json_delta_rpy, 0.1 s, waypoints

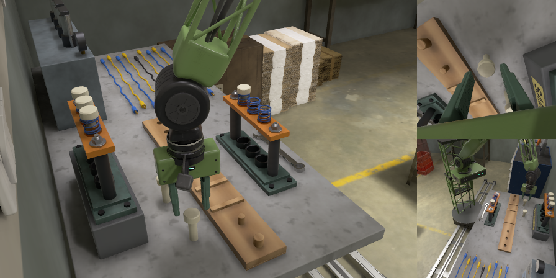R 782 190 81, 0 0 -100, 91 41 0, 47. Base. Camera 636 749 600, 16 -83 -53, -99 -16 -4

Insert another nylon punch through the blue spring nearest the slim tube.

{"arm": {"position": {"x": 0.1, "y": 0.0, "z": -1.1}}, "base": {"forward": 0.0, "left": -0.1, "turn_left": 0.0}}
